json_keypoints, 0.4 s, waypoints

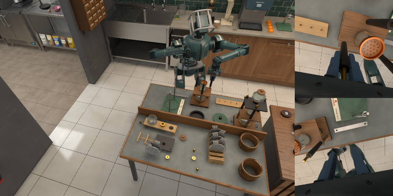R 310 -203 367, 1 0 -100, -45 -89 -1, 34. L 424 27 291, 0 0 -100, -46 -89 0, 18. Base. Camera 1647 -740 1480, -68 8 -73, 17 98 -5
{"right": {"points": [309.0, -203.0, 487.0, 322.5, -178.9, 367.1, 298.1, -226.8, 366.8]}, "left": {"points": [424.1, 27.5, 411.4, 415.6, 10.1, 291.5, 432.9, 43.7, 291.4]}, "base": [0.0, 0.0, 0.000]}

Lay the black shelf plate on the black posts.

{"right": {"points": [309.5, -203.0, 487.0, 323.0, -179.1, 367.1, 298.5, -227.0, 366.9]}, "left": {"points": [416.1, 29.2, 406.4, 412.4, 20.2, 286.3, 422.2, 39.2, 286.5]}, "base": [0.1, 0.0, 0.000]}
